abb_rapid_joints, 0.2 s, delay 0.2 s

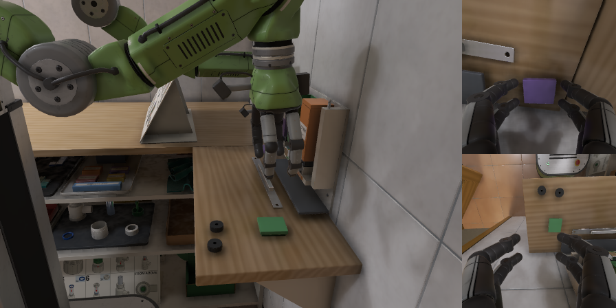R joints 4 -16 58 78 117 153 23, 479 -221 191, 9 0 -100, 1 100 0, 59, tips 18 -37 146, 18 37 146, -18 37 146, -18 -38 146. L joints 5 16 25 48 31 -100 -57, 593 246 24, 10 1 -100, -14 99 0, 68, tips 18 42 147, 18 -41 147, -18 -42 146, -18 42 147. Torso joints 797. Base. Camera 344 -684 404, 12 91 -40, 99 -12 2
T_ROB_R: MoveAbsJ [3.7,-16.2,57.9,78.4,116.7,152.5,23.1], vmax, fine, tool0;
T_ROB_R: g_MoveTo 58.5;
T_ROB_R: Set_thumb [18.4,-37.4,146.3];
T_ROB_R: Set_index [18.4,37.1,146.3];
T_ROB_R: Set_middle [-18.4,36.8,146.2];
T_ROB_R: Set_ring [-18.4,-37.7,146.4];
T_ROB_L: MoveAbsJ [5.3,15.8,25.1,47.8,30.6,-99.8,-56.6], vmax, fine, tool0;
T_ROB_L: g_MoveTo 67.5;
T_ROB_L: Set_thumb [18.3,42.1,146.8];
T_ROB_L: Set_index [18.4,-41.4,146.6];
T_ROB_L: Set_middle [-18.4,-41.7,146.4];
T_ROB_L: Set_ring [-18.4,42.1,146.8];
Set_torso [797.1];
Set_base [0.0,0.0,0.0];

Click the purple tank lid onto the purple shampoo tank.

T_ROB_R: g_MoveTo 59.0;
T_ROB_R: Set_thumb [18.4,-37.5,146.3];
T_ROB_R: Set_index [18.4,37.5,146.3];
T_ROB_R: Set_middle [-18.4,36.3,146.3];
T_ROB_R: Set_ring [-18.4,-37.3,146.4];
T_ROB_L: MoveAbsJ [5.3,16.3,24.1,47.3,29.8,-98.1,-57.4], vmax, fine, tool0;
T_ROB_L: g_MoveTo 68.0;
T_ROB_L: Set_thumb [18.3,42.1,146.9];
T_ROB_L: Set_index [18.4,-41.7,146.7];
T_ROB_L: Set_middle [-18.4,-42.1,146.4];
T_ROB_L: Set_ring [-18.4,41.8,146.8];
Set_base [0.0,-0.1,0.0];
